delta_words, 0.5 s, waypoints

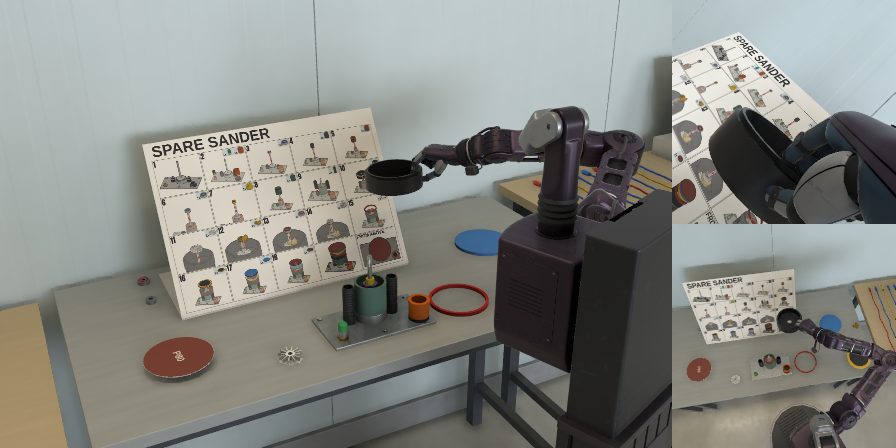R 174 669 1701, -46 85 25, -75 -53 40, 4, tips 14 37 102, 18 54 104, 3 52 106, -9 34 55, -18 33 50. Base. Camera 952, -1 42 91, 100 4 0

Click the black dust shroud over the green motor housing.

R left 40 down 50 near 110 ccw 23 close 4t502516491i499491497m500493497r500500499l500500500 B500500500
